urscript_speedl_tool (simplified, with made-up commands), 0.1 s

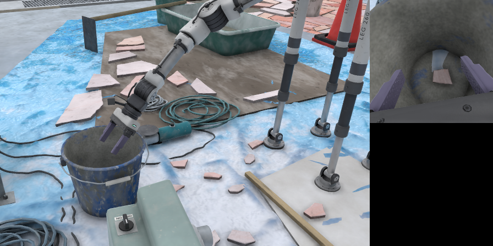R -240 691 1086, -54 75 -38, -57 0 82, 87. Camera 917, 2 48 88, 100 -3 0

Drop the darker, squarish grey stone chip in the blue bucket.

speedl(in_tool([0.044, -0.004, -0.214, 0.00, 0.00, 0.00]), a=5)
rq_move(54)
